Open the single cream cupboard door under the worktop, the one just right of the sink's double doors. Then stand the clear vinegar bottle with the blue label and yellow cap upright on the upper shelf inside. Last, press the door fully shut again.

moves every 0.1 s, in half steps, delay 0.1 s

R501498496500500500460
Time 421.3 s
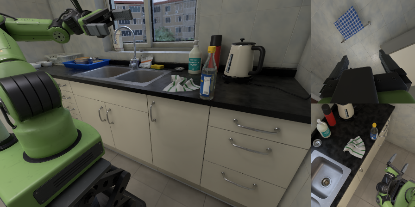C526 R474490370582507443556463574094e367490382

R509500496505502504460
R523504494512506510460
R540510491522510517500
R557514490530512525460
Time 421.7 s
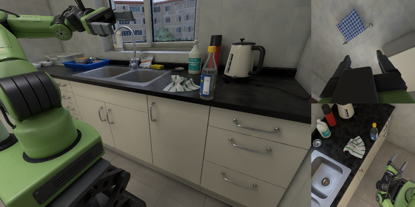C526 R477491370579514441559461571073e370487383

R562514489539512532500
R557514490544508534500
R544514492547504532500
R531512494547500531500
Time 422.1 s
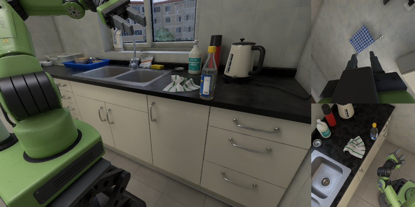C526 R489495368568547444573458554040e387472382

R520510497550496529500
R508510500550494527500
R499512504550496529500
R492514512550498529500
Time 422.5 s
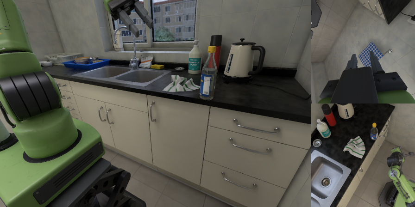C526 R492497368556576468581457540040e399457365

R484522518546498528500
R476530524542500529500
R474542532538502526500
R476556539539502524500
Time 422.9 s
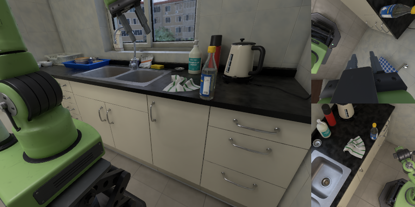C526 R488503373539592496589464527040e408450345

R478572548541500524500
R484586554544500527500
R491590558544502529500
R499592560538504528500
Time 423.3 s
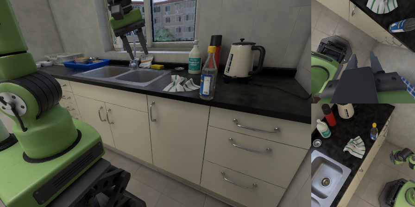C526 R484519384522595523595474517040e416449338

R503590561532506526500
R503590559528506525500
R504588557524506519500
R504590557518506516500
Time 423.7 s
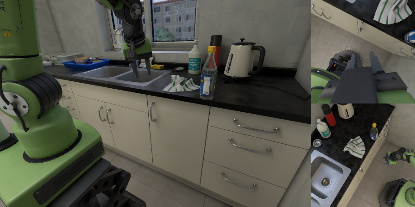C526 R485539396505590543599490509040e435451339

R504588557515508513500
R504588557514508510500
R504588557510510507500e591554531
R505590556509510505500
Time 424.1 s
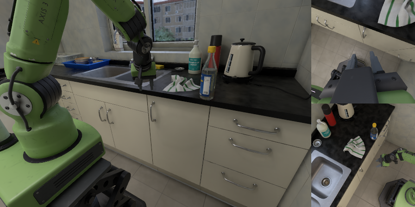C526 R486559409499586552600500503040e457459344

R503590555508510502500
R501590554506510500500
R499586552505510497500
R501582548504510495500
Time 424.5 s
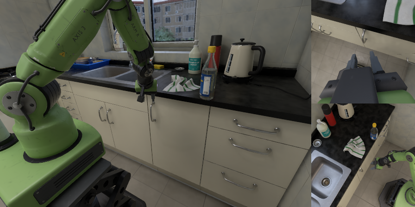C526 R486579421500583555600503496040e473473354

R501566538504508495500
R502544528504506495500
R502520513503504497500
R502508507
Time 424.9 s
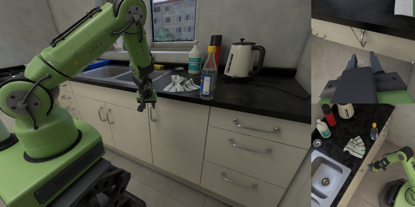C526 R486592428504582557600501491040e480486364

hold
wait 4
R499496498
hold
R499496498
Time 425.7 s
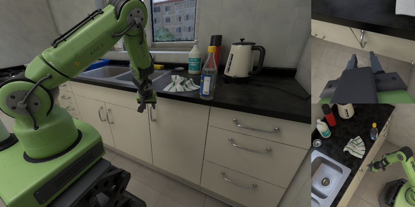C526 R486593429505582557600500491040e481487365

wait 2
R500508506
R500524515
R498542527
R498552535
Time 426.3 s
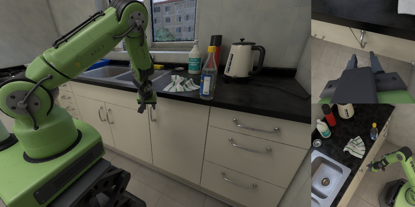C526 R486595430505582557600500491040e481489366

R498552535
R497544530
R498538527
R500534523
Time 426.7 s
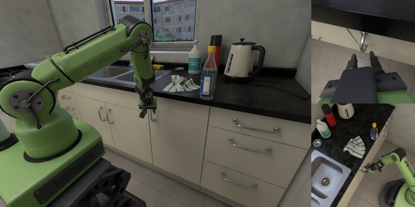C526 R486606438505582557600500491040e483500374

R501528519
R502520515
R500510508
hold
